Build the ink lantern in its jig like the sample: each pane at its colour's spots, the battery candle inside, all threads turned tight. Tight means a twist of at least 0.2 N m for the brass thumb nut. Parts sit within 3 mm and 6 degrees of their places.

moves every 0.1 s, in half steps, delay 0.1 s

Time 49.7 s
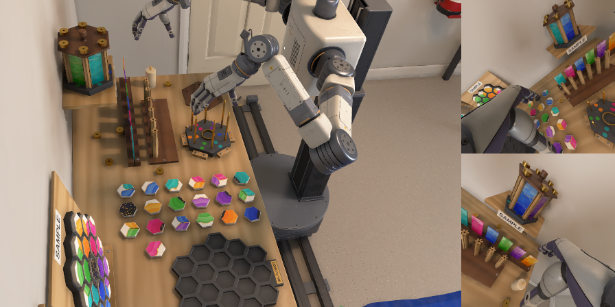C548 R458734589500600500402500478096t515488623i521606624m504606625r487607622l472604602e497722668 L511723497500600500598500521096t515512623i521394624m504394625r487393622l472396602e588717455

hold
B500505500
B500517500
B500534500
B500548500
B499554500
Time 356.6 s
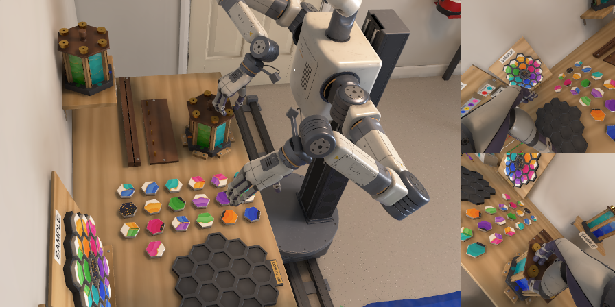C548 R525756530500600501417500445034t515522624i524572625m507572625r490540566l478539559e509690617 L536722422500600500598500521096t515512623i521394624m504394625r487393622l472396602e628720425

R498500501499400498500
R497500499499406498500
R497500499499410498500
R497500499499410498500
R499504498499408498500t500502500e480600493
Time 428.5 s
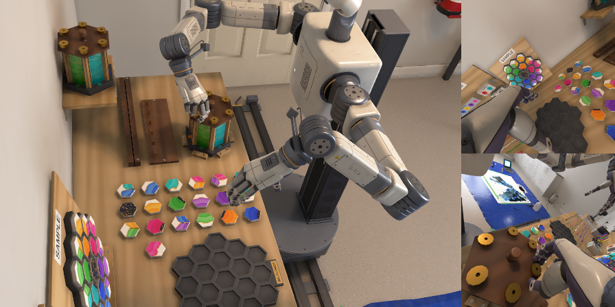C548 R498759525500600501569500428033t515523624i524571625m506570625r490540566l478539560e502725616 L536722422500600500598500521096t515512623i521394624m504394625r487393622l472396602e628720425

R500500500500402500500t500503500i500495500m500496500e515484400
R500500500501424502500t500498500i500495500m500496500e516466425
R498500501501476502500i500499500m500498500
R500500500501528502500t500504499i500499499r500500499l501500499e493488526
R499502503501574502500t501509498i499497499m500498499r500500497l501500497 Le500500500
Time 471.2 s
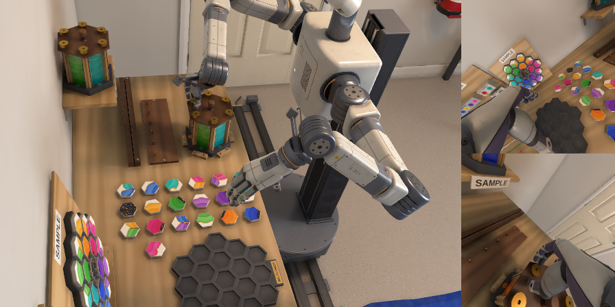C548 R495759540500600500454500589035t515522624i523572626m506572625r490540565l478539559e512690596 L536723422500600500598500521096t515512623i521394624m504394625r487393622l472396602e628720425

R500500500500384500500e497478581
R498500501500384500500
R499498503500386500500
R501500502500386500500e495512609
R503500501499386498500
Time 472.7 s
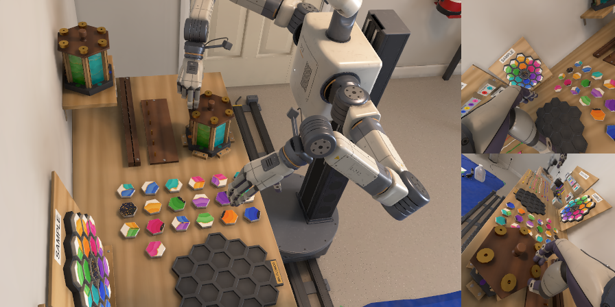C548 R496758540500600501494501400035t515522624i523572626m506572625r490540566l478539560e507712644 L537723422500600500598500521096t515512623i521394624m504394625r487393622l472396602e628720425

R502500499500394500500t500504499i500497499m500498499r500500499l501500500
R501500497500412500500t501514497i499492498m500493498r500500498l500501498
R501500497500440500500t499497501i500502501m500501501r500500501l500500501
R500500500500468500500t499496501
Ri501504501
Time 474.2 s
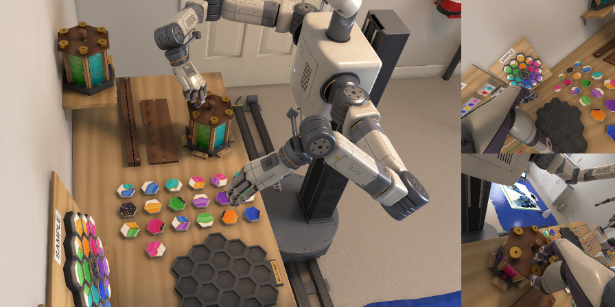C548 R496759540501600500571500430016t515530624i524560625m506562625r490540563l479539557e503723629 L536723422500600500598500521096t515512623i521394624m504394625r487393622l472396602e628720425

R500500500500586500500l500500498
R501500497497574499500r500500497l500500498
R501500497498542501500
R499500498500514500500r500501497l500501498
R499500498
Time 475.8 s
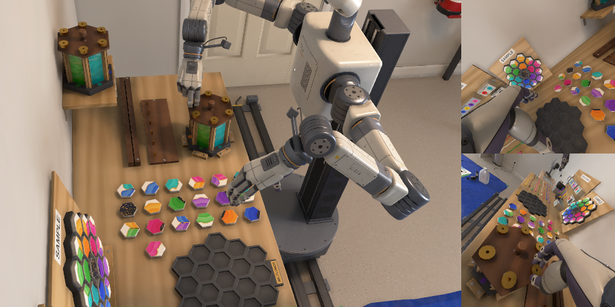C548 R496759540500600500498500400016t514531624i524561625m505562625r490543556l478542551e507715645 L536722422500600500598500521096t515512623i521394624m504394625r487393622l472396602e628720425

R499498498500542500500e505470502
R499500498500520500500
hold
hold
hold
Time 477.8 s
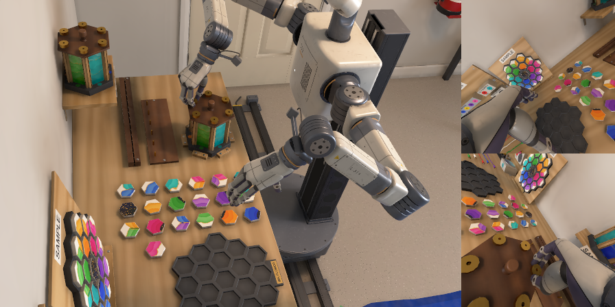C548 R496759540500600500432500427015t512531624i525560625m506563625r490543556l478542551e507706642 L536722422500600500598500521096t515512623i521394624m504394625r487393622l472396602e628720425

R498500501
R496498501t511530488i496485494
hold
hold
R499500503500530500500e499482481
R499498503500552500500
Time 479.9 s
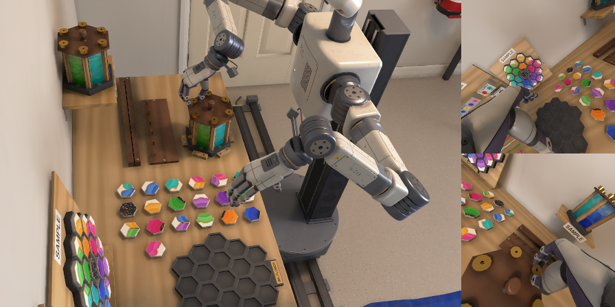C548 R496759540500600500404500472016t514531624i524561625m506563625r490543556l478542551e506701629 L537722422500600500598500521096t515512623i521394624m504394625r487393622l472396602e628720425

R498498505500522500500
Rt513530487
hold
hold
Rt508516495i498492497m500492496
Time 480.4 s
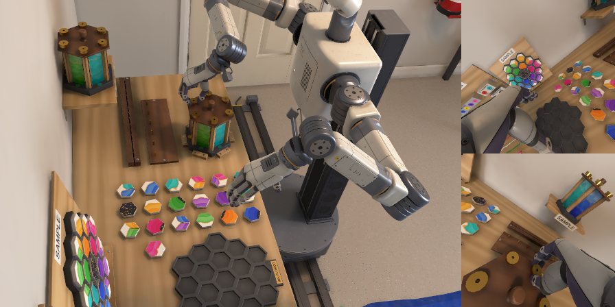C548 R496759539500600500400500491016t512531624i524560625m506563625r490543556l478542551e506700624 L536723422500600500598500521096t515512623i521394624m504394625r487393622l472396602e628720425

Rt500501500i500501500m500499500
Rt500498500i500502500m500502500
Rt500496500i500504500m500504500
Rt501493500i500507500m500508500r500499502l500499501
Rt502494500i500508500m500505500r500497503l501497503
Rt502497500i500505500r500498506l501498505
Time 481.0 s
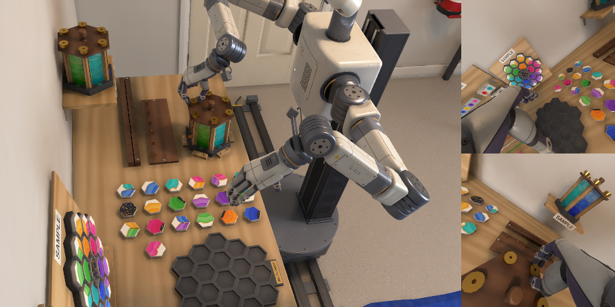C548 R495758540500600500400500492025t512526624i524565625m506567625r490543556l478541551e506699624 L536722423500600500598500521096t515512623i521394624m504394625r487393622l472396602e628720425

Rt502500500r500499504
Rr500500503
Rt501501500r500500502l500501503
R500492500500498500500t500499500i500501500m500502500
R500474500500494500500t500499500r500500502
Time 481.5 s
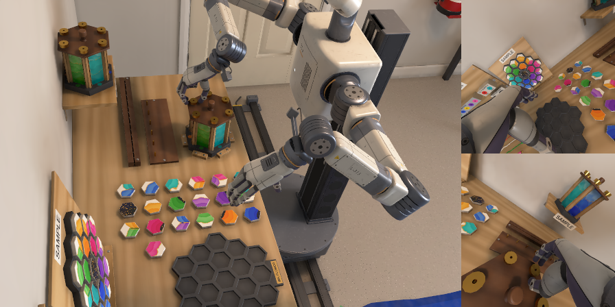C548 R495758540500600500400500492032t515523624i524570625m506570625r490541562l479540557e506699624 L536722422500600500598500521096t515512623i521394624m504394625r487393622l472396602e628720425

R503464501500470500500r500500502l500500501
R508470505500432500500e510498571
R515482511500402500500r500500502l500499501e513516600
R518488519500390500500e516530603
R518492519499392498500
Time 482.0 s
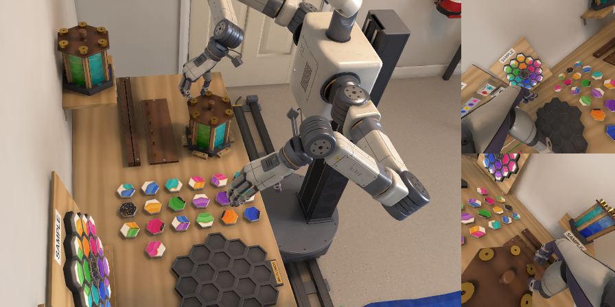C548 R497752542500600501415500447034t515523624i524571625m506572625r490540565l478540559e507699635 L537722422500600500598500521096t515512623i521394624m504394625r487393622l472396602e628720425

R515494518499394498500
R513494516497398499500
R513496516497400499500
R513498516497402499500e492570507
R513500516500396500500
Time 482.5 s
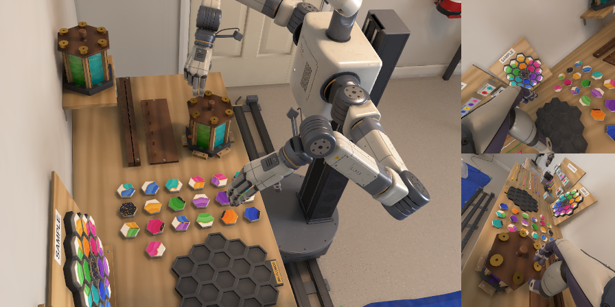C548 R501750546500600500487500401034t515522624i524571625m506572625r490541565l478539559e510710651 L537722422500600500598500521096t515512623i521394624m504394625r487393622l472396602e628720425

R515502516500392500500
R516502513500388500500
R517504511500388500500
R517508506500388500500e477514419 Le500502500
R517514504500392500500e481496417 Le500504500
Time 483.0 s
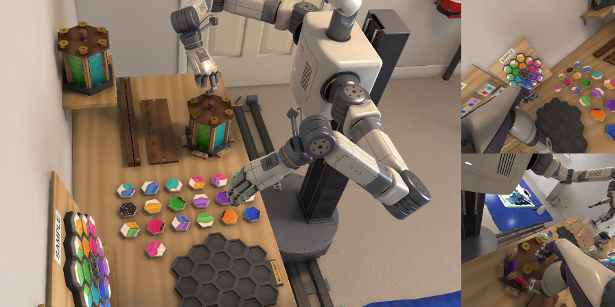C548 R505751550500600500571500430034t515522624i524571625m506572625r490541565l478539559e505722642 L536723422500600500598500521096t515512623i521394624m504394625r487393622l472396602e629719425

R511522502502408499500e486496426
R507528502503430501500e491506443
R504532500501460502500e496514467
R500528500t500505500i500496500m500495500e499510492
R500518500e501506502
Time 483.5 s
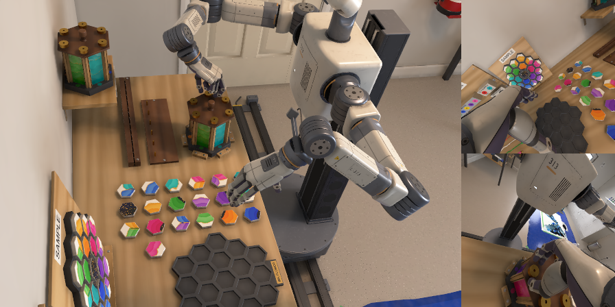C548 R507757550500600500599500483034t515523624i524571625m506572625r490541565l478539559e502724627 L536723422500600500598500521096t515512623i521394624m504394625r487393622l472396602e628720425

Ri500496500m500495500
R500500500t500504500i500496500m500495500
Rt500504500i500496500m500495500
Rt500499500i500496500
Rt501502499i499500500m500500499
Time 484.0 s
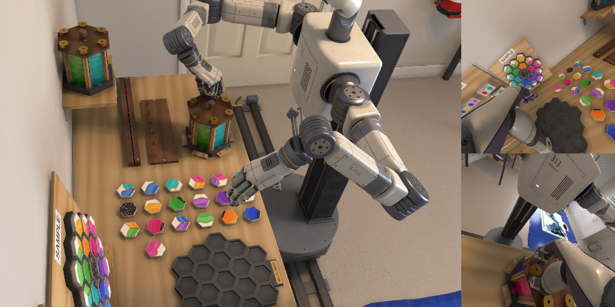C548 R507758550500600500599500483021t515528625i524565625m506563625r490541565l478539559e502725627 L536723422500600500598500521096t515512623i521394624m504394625r487393622l472396602e628720425

Rt501506498i499499499m500499498r500500498l501500498
Rt501505499i499500500m500499499r500500497
Rl501500497
Rt500505499i500499500m500498500r500500497
Ri500498499r500500497l500500498
Rt500506499i500497499m500497499l500500498
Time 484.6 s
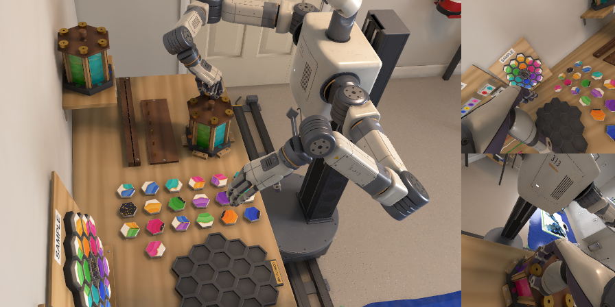C548 R507758550500600500599500483020t515529624i523565625m506563625r491540562l479539556e502725627 L536723422500600500598500521096t515512623i521394624m504394625r487393622l472396602e628720425

Rt501507499r499500497l500501498
R500500500500512500500r499501498l500501498
R500500500500536500500r500501498
R501500502500566500500t501507498m500497499r500501498l500501498
R501500502500592500500r500501498e516500582
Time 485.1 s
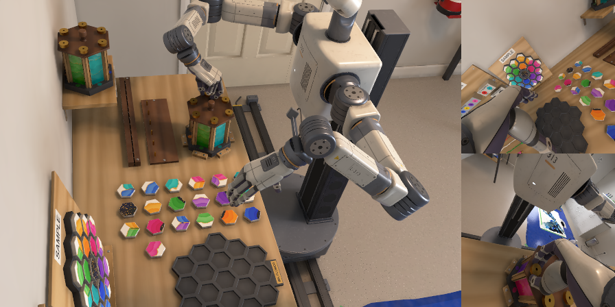C548 R507758550500600500596500473019t515529624i524564625m506563625r490541559l478540553e503725629 L536723422500600500598500521096t515512623i521394624m504394625r487393622l472396602e628720425

R501500502500608500500t501508498i499497499
R502500499500614500500m500496499r500501499l500501499e529480596
R502500499498612501500t502509498i499496499
R500500500498608501500r500501499
R500500500498602501500e524456546
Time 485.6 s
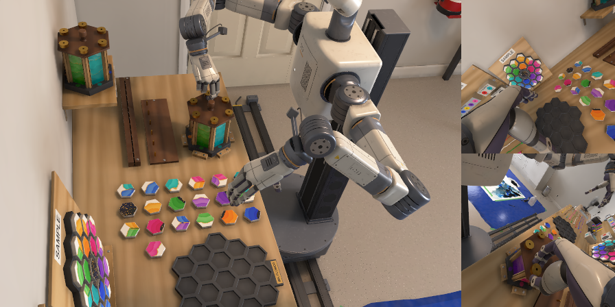C548 R507759550500600501541501409019t514529624i523564625m506563625r490542557l478542551e508722649 L536722422500600500598500521096t515512623i521394624m504394625r487393622l472396602e628720425

R502498499498598501500
R502498499500596500500
R502500499499598498500e496478484
R501500497500602500500
R501500497500608500500
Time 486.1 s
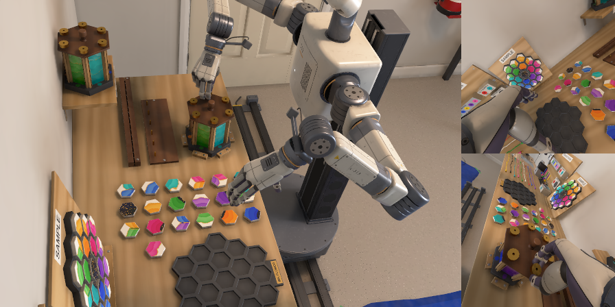C548 R507759550500600501460501409018t514530624i523564625m507563625r490543556l478542551e511713655 L536722422500600500598500521096t515512623i521394624m504394625r487393622l472396602e628720425

R499500498500614500500
R499500498500616500500
R499500498503618501500e475460381
R501500497503616501500e494426374
R501500497503616501500e516390376
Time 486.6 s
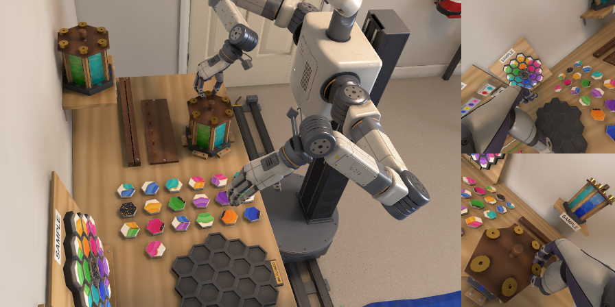C548 R507759550501600499402501479018t514530624i523564625m507563625r490543556l478542551e505707635 L536722422500600500598500521096t515512623i521394624m504394625r487393622l472396602e628720425

R499500498502616499500e536382383
R500498500504616499500e540406392
R500498500504618499500e542430402
R498500501504618499500t503508498e543444411
R498498501502604499500t501504499i500498499m500498499e536460432
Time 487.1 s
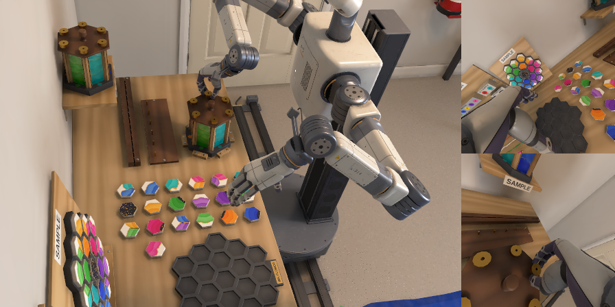C548 R507759550500600500429500570018t514530624i523564625m507563625r490543556l478542551e512683609 L537722422500600500598500521096t515512623i521394624m504394625r487393622l472396602e628720425

R500498500500586500500t499500500i500501500m500501500e530470450
R500500500500554500500t500498500i500503500m500503500e522480468
R500498500500526500500t500496500i500505500m500505500
R500500500t501494500i500506500m500507500r500499502l500499502
R500500500499500498500t501495500r500497503l501498503
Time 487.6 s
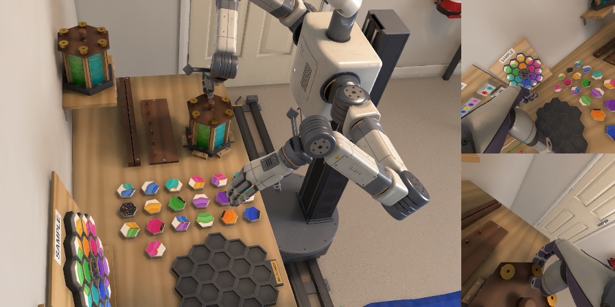C548 R507759550499600500483500599024t513527624i523566625m507565625r490543556l478542551e519676597 L536723422500600500598500521096t515512623i521394624m504394625r487393622l472396602e628720425

Rt501497500r500498506l501498506
Ri500502500r500499504l500500504
Rr500500503l500500503
R500498500500494500500r500500502l500500502
R500494500500472500500r500500502
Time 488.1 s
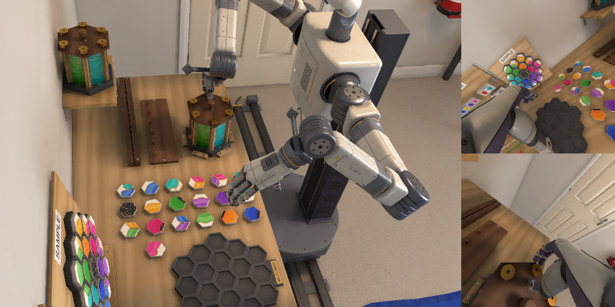C548 R507759550500600500483500599034t515522624i523571625m507571625r490540562l478540557e519676598 L536722422500600500598500521096t515512623i521394624m504394625r487393622l472396602e628720425

R500488500500446500500r500500502
R500486500500414500500r500500502l500500501e509474535
R501488502500392500500r500500502e509472552
R502492499500382500500e504478571
R500496500500380500500l501499501e497492587
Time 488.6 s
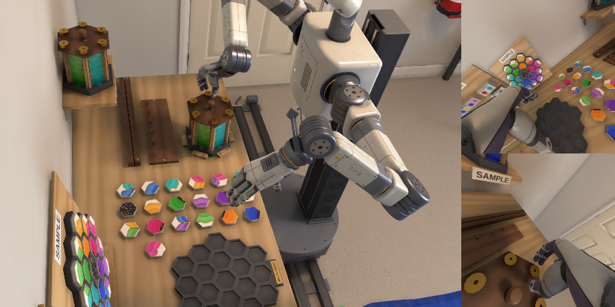C548 R507756550500600500435500576034t515522624i523572625m507571625r490540565l478540559e521672604 L536723422500600500598500521096t515512623i521394624m504394625r487393622l472396602e628720425

R500498500500382500500
R501500502500380500500e491516615
R501502502500380500500
R501500502498382501500e497540626
R498500501497390499500
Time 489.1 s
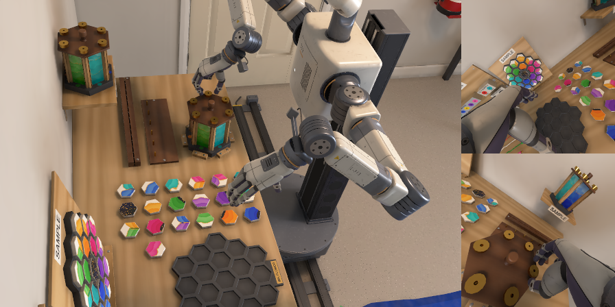C548 R507756550500600501400500493034t515522624i523572625m507571625r490540566l479539560e519674629 L536723422500600500598500521096t515512623i521394624m504394625r487393622l472396602e628720425

R498500501499396498500e508538593
R498502501499406498500
R497500499498416501500e504530550
R497500499498422501500
R497500499500422500500e476578533
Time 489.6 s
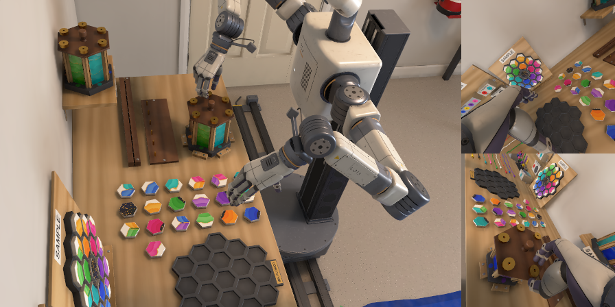C548 R508756550500600501449500414034t515522624i523572625m507571625r490540566l479539560e519683651 L536722422500600500598500521096t515512623i521394624m504394625r487393622l472396602e628720425

R498500501500420500500e461620528
R497502503499416498500e459630510
R496502501500406500500e458624480
R500502500500392500500
R502502499500382500500
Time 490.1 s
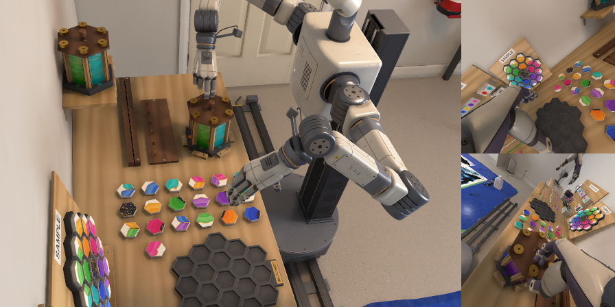C548 R507756550500600500516500401034t515522624i523572625m507571625r490540566l479539560e512708654 L536722423500600500598500521096t515512623i521394624m504394625r487393622l472396602e628720425

R499500498500380500500t500502500m500498500
R499506498500378500500t500505500i500491500m500496500
R501512497500378500500m500496500e474514388
R502516499501392502500t500504500i500495500m500496500e481504402 Le497502499
R499512498501416502500t500504500i500497500m500496500e490500424
